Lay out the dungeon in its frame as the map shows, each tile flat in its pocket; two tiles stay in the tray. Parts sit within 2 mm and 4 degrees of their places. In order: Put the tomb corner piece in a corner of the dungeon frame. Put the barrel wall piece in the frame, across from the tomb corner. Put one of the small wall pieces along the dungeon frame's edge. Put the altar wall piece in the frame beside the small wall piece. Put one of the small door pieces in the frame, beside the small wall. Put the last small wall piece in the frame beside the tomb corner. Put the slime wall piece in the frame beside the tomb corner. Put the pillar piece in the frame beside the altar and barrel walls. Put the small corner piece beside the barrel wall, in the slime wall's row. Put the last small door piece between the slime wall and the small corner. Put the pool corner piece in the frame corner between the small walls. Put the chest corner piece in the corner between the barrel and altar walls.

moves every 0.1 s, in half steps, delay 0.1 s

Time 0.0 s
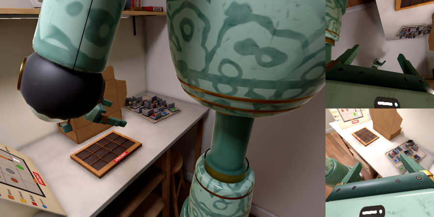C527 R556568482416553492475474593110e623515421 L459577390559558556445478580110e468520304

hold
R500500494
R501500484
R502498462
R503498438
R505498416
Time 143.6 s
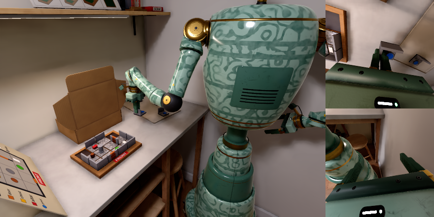C527 R648637463446554565563474573110e684555377 L463625485501600500558500582006e511586433

L475498473500538500500e497494490
L473498472500538502500
L473500474500538500500
L473498474500538500500
L471498474500538500500
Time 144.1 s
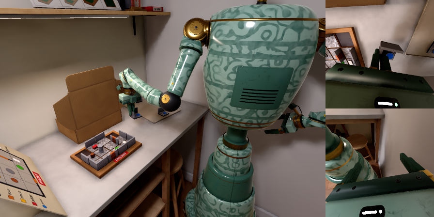C527 R648637462446554565563474573110e684555377 L456625478501600500582500557006e509584430

L469498474500538500500e490494495
L469498474500540500500
L469498474500538500500
L467498474500538502500
L467498474500538502500
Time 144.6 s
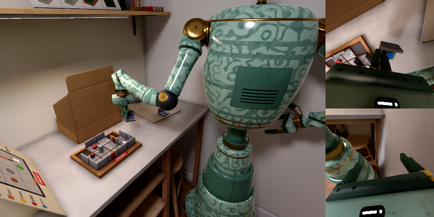C527 R648637463446554565563474573110e684555377 L447625470500600500598500521006e505581428

L467498476500540500500e486492499
L465498476500538500500
L465498476500538500500
L463498476500538500500
L465500474500540500500
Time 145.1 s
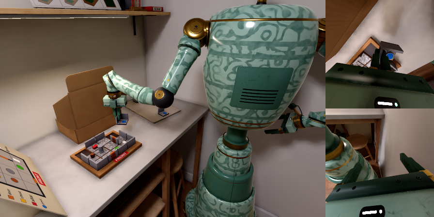C527 R648637462446554565563474573110e684555377 L438625464500600500599500486006e500578427

L465500476500538502500
L465502476500538502500
L465506478500538500500e481492509
L469508480500538500500e483494509
L475508485500536500500e486492505
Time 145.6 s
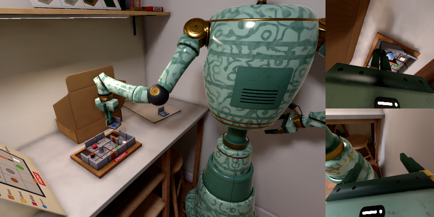C527 R648637462446554565563474573110e684555377 L429626458500600500588500453006e495575428

L485504489500526500500e490494501
L492502494500514500500
L496500498500508502500
hold
L500498500500500500500
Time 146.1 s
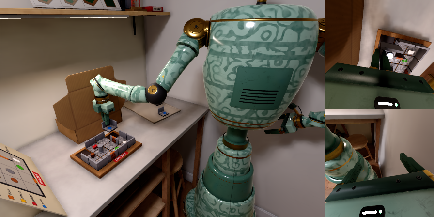C527 R648637463446554565563474573110e684555377 L426627456499600500581501441006e494574428

hold
hold
L502500500
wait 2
L502502504
L506508508498500500500
L508518508
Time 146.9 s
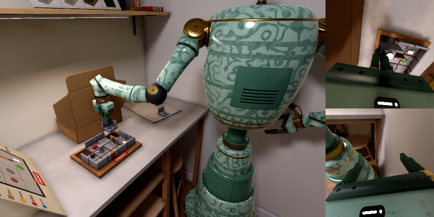C527 R648637462446554565563474573110e684555377 L426627456500600500581500441006e494574429

L506528506
L502534502
L500536500
L502534500
L502530500
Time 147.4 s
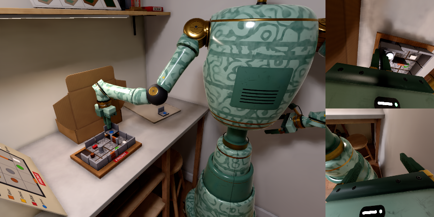C527 R648637462446554565563474573110e684555377 L427635458500600499581500441006e495576431

L500526500
L500520500
L500512500
L502508500
hold
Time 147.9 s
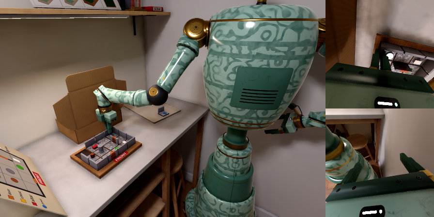C527 R648637462446554565563474573110e684555377 L427641458500600499581500441006e495577432

hold
hold
L500504500498500500511
hold
hold
hold
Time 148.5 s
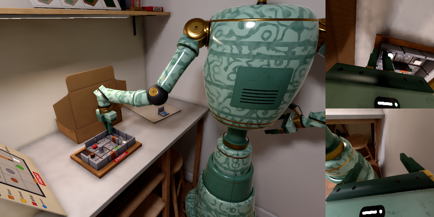C527 R648637462446554565563474573110e684556377 L427642458500600499581500441017e495577433

hold
hold
hold
L500492500
L500480500
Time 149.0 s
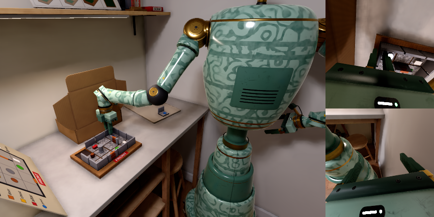C527 R648637462446554565563474573110e684555377 L427642458500600499581500441017e495577433

L502464500
L504454502e503496490
L517456511502502498500e509500490
L535464520504504496500e517504489
L560478533504504494500
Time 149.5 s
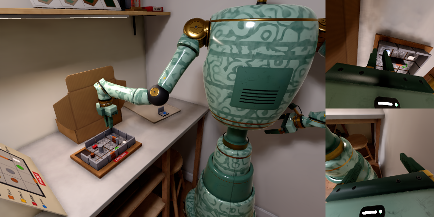C527 R648637462446554565563474573110e684555377 L431631460500600500580500440017e497577429

L580492546506504492500
L593500557506506492500
L599502564506506492500
L598502568506506492500e542522500
L596502569507506490500e538522508
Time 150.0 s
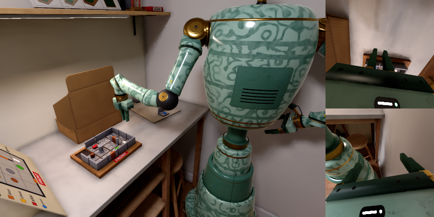C527 R648637463446554565563474573110e684555377 L452630472505600504578499437017e506580426

L590502573509506490500e529520512
L584502575508506492500e523518515
L578502578506506492500e515518525
L572502582506506492500e508518533
L563502586508506492500e504518540
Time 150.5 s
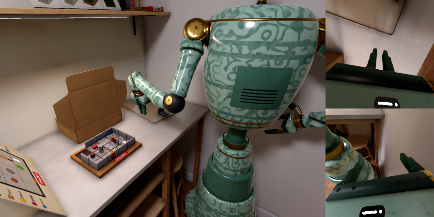C527 R648637462446554565563474573110e684555377 L475630494512599510574498432017e514587432

L557502589508506492500e501520548
L549500591508506492500e497520556
L543500595506506492500e494518564
L537500596506504492500e492516570
L530502600508504494500e494512576
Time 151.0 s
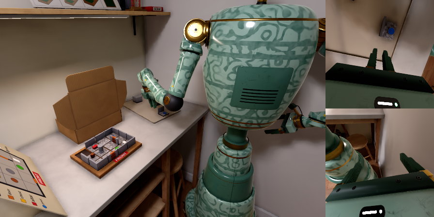C527 R648637463446554565563474573110e684555377 L488631518519597515570497429017e513591447

L526502606508506494500e495510582
L522502607508506494500e495506586
L516506605508504494500e497502586
L514508603508504494500e499496584
L511508589508506494500e500492574
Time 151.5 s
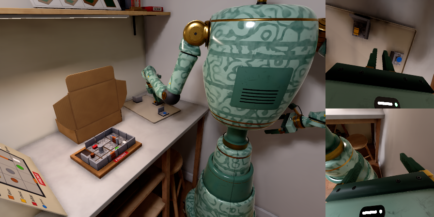C527 R648637463446554565563474573110e684555377 L493632543525595520567498426017e512593465

L508508573508504494500e501492558
L503506548506502496500e502494538
L501504526504502498500
L501502510
L502500502502500500500
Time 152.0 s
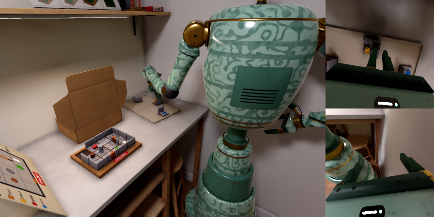C527 R648637463446554565563474573110e684555377 L495634557529593523564499423017e511591479

L500498500
hold
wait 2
L502506502
L504514506500498502500
L506522508502498502500
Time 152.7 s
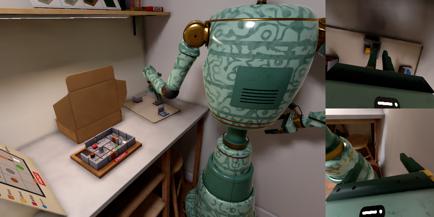C527 R648637462446554565563474573110e684555377 L495635557529593524564500423017e512591480

L504530506
L502530502
L500526500
L500518500
L500510498
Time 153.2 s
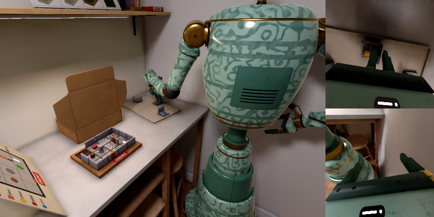C527 R648637463446554565563474573110e684555377 L496642559528593525565501424017e513591480

L500502500
hold
hold
L500500500500498500484
hold
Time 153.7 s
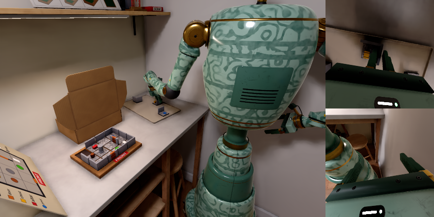C527 R648637463446554565563474573110e684555377 L496643559528593525565501424017e513591480

L500500500500500500500
hold
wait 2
L500490500
L500476500
L500456500
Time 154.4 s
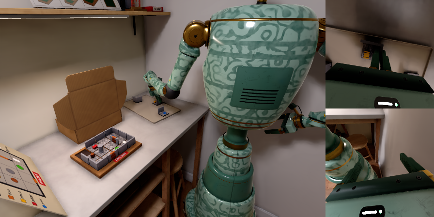C527 R648637463446554565563474573110e684555377 L496641559528593525565501424006e513591480

L498440498e498498502
L496436494500494500500
L493442488500484500500
L485462473500474500500
L478480461500468498500
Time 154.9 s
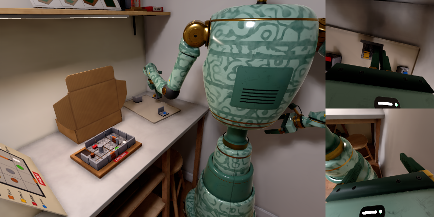C527 R648637463446554565563474573110e684555377 L495628557526593527569502428006e512591478

L475492451500464498500e516512457
L473496446498462500500e523512453
L471500444498460500500e523512453
L469500444500460500500e523508453
L469500444500462500500e523506455
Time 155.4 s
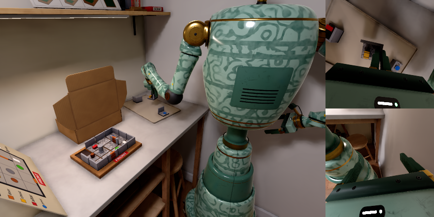C527 R648637463446554565563474573110e684555377 L488625545516593534589501454006e516594467

L469500444500462500500e524504459
L469500444500462500500e524504461
L469500442498462500500e524504463
L469500444498462500500e524502467
L467500444500462500500e524500471
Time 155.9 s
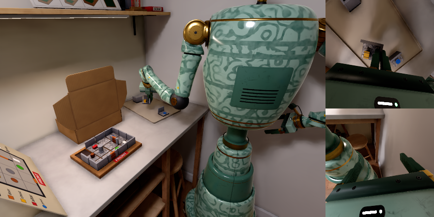C527 R648637463446554565563474573110e684555377 L480625530504593537599501488006e522595456

L465498442500460500500e524500473
L465498442500460500500e523500475
L465500444500462502500e521500479
L465500444498462502500
L465500444500460500500
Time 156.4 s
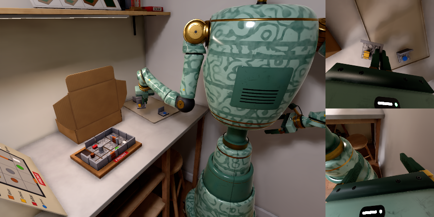C527 R648637462446554565563474573110e684555377 L471625515491593536597501523006e528595449

L465498442500462500500
L463500442500462500500
L461498444500462500500
L463500444500462500500e508500498
L463500444498460500500e508500502
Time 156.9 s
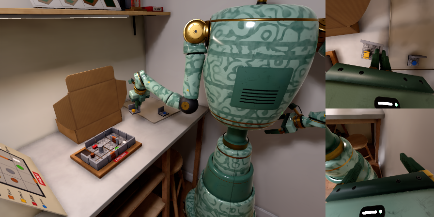C527 R648637462446554565563474573110e684555377 L460625498478593530581500559006e532595445

L461500442498460502500e504500502
L459498444500462502500
L459498442500462500500
L457498442500460500500
L459500442498460500500
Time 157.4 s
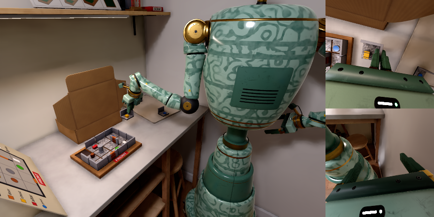C527 R648637463446554565563474573110e684555377 L451625484470593522558500581006e531595445

L459498444498462502500
L457498444500462502500
L457498444500460500500
L457498444500460500500
L455498443498462502500
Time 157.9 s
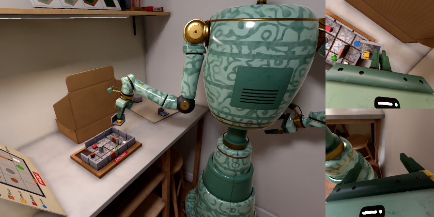C527 R648637462446554565563474573110e684555377 L440625469464593510526500597006e527595446

L457498446498462502500
L457498444500462500500
L455498443500460500500
L455498445498462502500
L455498445498462502500
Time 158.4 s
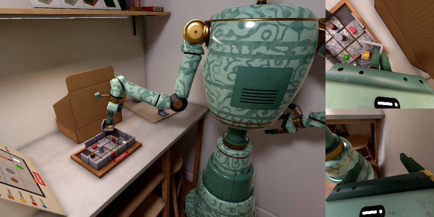C527 R648637462446554565563474573110e684555377 L427625453463593495487500599006e516593448

L455498443500460500500
L455498445500460500500
L455498445498462502500
L455498445498462502500
L455498443500462502500
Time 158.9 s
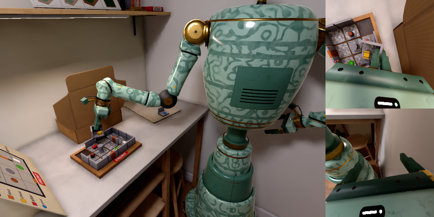C527 R648637462446554565563474573110e684555377 L416625440467593484456500590006e505589449

L455500445500462502500
L457504448498462500500
L463506454498462500500
L470506462498466502500
L481504475498474502500
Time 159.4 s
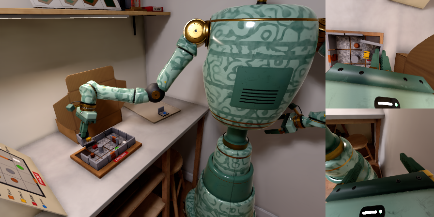C527 R648637462446554565563474573110e684555377 L405626426475593473428500569006e491580448

L489502485500484502500
L496500494500492500500
hold
hold
hold
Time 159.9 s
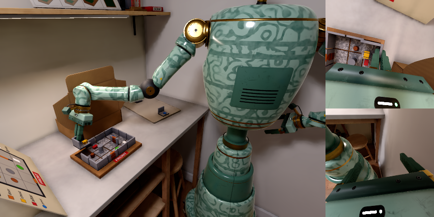C527 R648637463446554565563474573110e684555377 L402627422478593470419500559006e486576448

hold
L498504496
L496512492502502502500
L496524492
L498536494
L500540498
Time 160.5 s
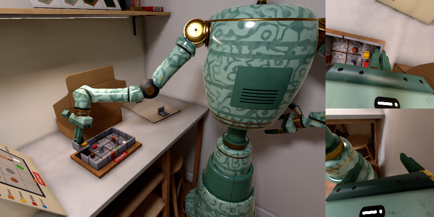C527 R648637462446554565563474573110e684555377 L401632421477593471419499559006e485575446

L500538500
L500532500
L500526500
L500518500
L500510500
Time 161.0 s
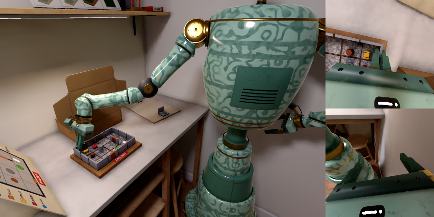C527 R648637462446554565563474573110e684555377 L401640421477593471419499559006e484574446

hold
hold
hold
L500502500500500500511
hold
hold
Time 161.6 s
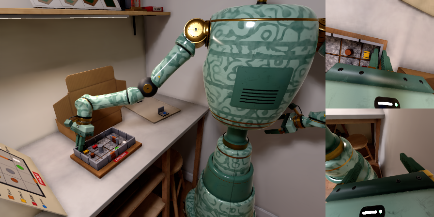C527 R648637463446554565563474573110e684555377 L401641421477593471419499559017e484573446

hold
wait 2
L500490500
L502478500
L502460502
L504442504500500500540
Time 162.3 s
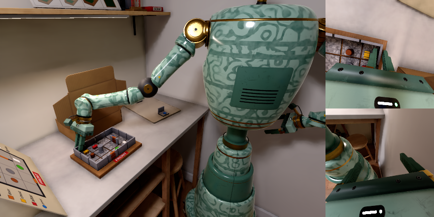C527 R648637462446554565563474573110e684555377 L401639421477593471419499559017e484574446

L515430515500500500540
L531426526500500500540
L550430541500500500540
L565436552500500498533
L573448556
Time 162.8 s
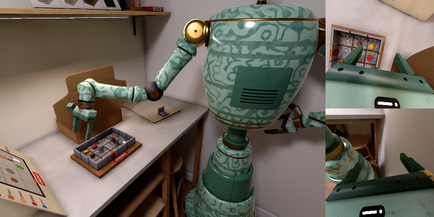C527 R648637462446554565563474573110e684555377 L409620427476593471420498560109e494584455

L571458556e545530563
L561468549
L550474541
L534482528
L519492517
